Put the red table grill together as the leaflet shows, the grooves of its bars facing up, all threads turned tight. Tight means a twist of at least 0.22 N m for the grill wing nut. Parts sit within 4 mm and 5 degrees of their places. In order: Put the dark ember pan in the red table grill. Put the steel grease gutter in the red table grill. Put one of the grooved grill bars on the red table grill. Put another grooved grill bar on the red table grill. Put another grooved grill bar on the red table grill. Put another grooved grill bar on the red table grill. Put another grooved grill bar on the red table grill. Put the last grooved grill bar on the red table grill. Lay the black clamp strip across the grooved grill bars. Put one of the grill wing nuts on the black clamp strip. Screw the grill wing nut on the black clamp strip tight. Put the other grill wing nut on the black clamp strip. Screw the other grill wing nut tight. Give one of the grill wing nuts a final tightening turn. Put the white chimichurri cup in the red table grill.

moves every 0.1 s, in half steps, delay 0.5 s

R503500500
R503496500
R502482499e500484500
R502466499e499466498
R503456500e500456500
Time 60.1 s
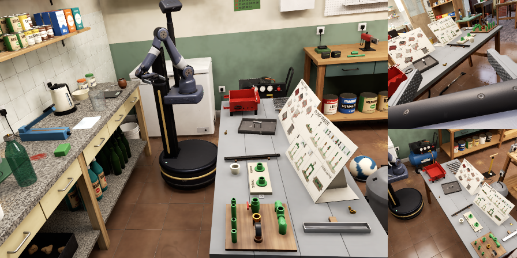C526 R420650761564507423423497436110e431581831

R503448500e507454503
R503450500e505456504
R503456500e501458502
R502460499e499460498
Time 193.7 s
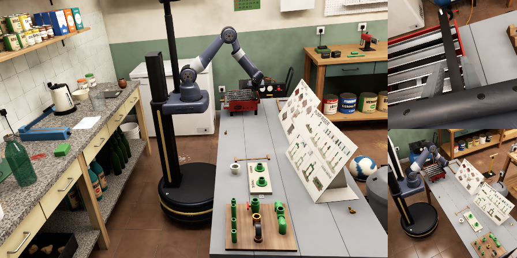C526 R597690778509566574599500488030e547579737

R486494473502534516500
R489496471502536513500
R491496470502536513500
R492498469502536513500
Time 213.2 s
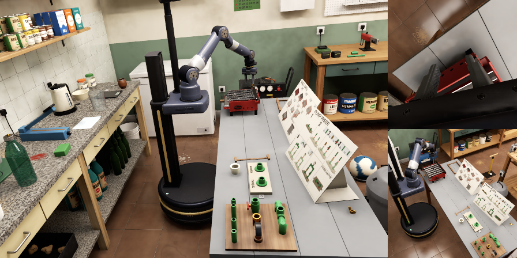C526 R594692820500600500590500457044e537583782

R449498507
R460498534
R484498543
R510500545
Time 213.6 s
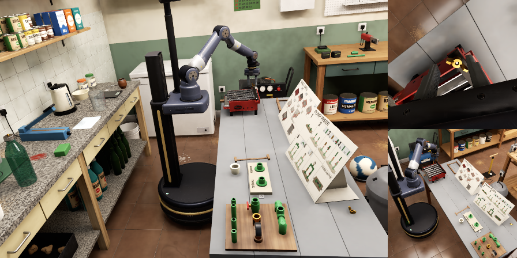C526 R596692811500600500590500457045e539582778

R530500542
R542498524
R549498490
R536498464
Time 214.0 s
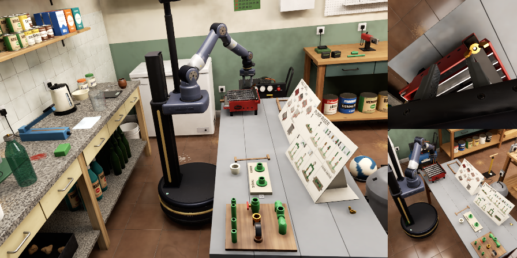C526 R588692814500600500590500457045e535578778

R513498453
R486498453
R466500453
R455498471
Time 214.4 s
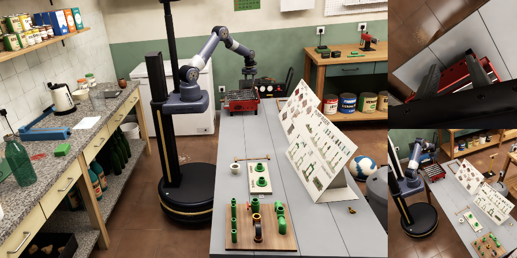C526 R594693820500600500590500457044e537583782

R449498507
R460498534
R483498544
R510498545
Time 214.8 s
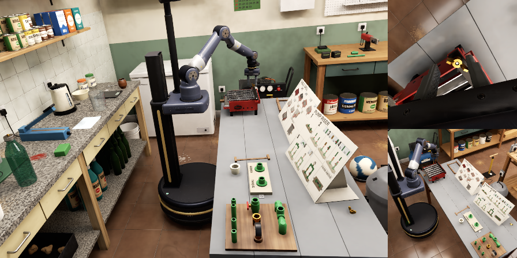C526 R596693811500600500590500457045e539582778

R529498543
R542500524
R549500490
R538498463
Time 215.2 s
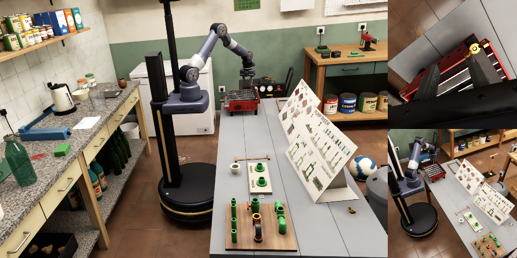C526 R588693814500600500590500457045e535578778

R513498453
R487498450
R466498453
R454498474
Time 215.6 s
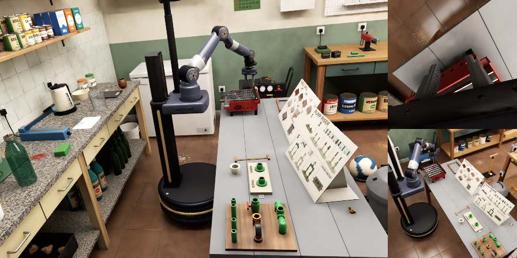C526 R595693820500600500590500457044e537583782

R449498507
R459500532
R484498543
R511498546
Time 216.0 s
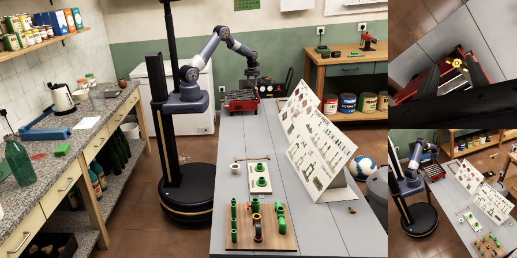C526 R596693811500600500590500457045e539582778

R530498542
R542500524
R549500490
R539498465
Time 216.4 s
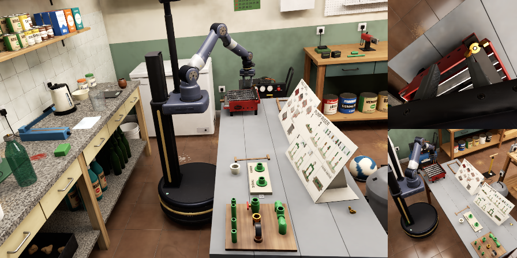C526 R588693813500600500590500457045e535578778

R513498453
R486498453
R470498458
R471498467
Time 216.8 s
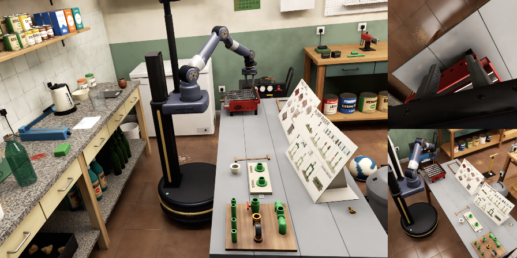C526 R594693820500600500590500457044e538584782

R484498484
hold
hold
hold
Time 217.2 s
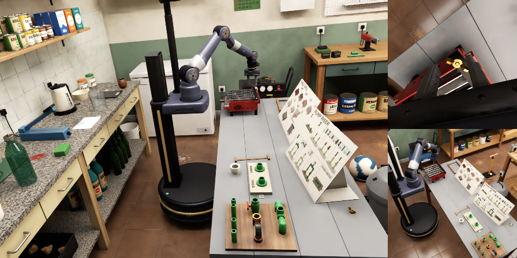C526 R596693812500600500590500457045e539583778

R499490498
R501478494
R501466487500502500500
R500458476502504499500
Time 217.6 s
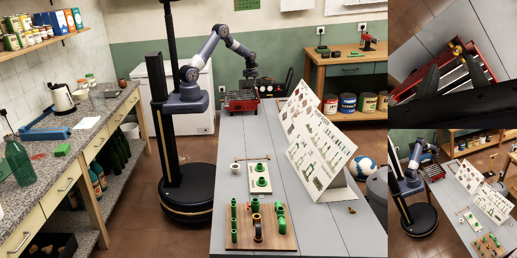C526 R594693809500600500590500457045e538580776

R497462451506508498500
R494472426509512496500
R491480405511514495500
R490484397513516493503
R491486391511516492500
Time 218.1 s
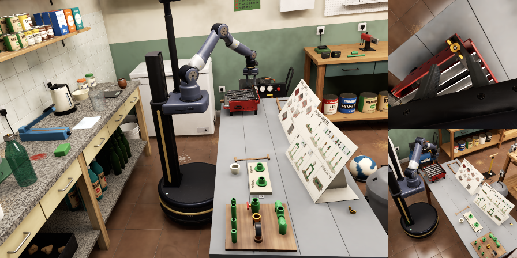C526 R594689808500600500590500456045e537578775

R493484390511516492500
R494484389511516492500
R496484392510516490500
R498484391509518491500
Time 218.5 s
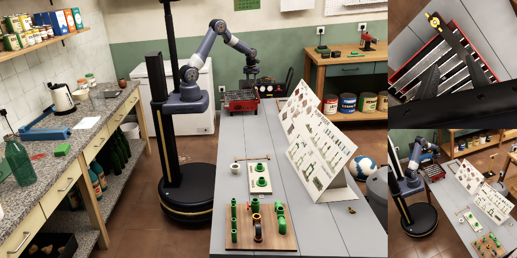C526 R593683793503600506586500449045e532569764

R498484391509518491500
R500484390509516491500
R500482390509516491500
R500482390509516491500
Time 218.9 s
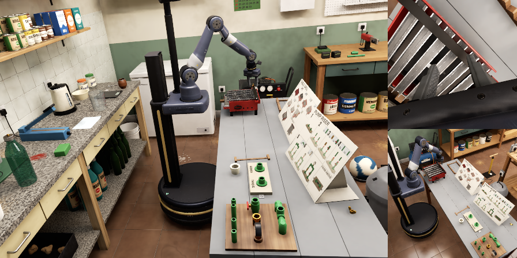C526 R592680769511598515579501439048e527562750

R503482390507516490500
R504482392507514490500
R504482392507514490500
R503482390507516490500
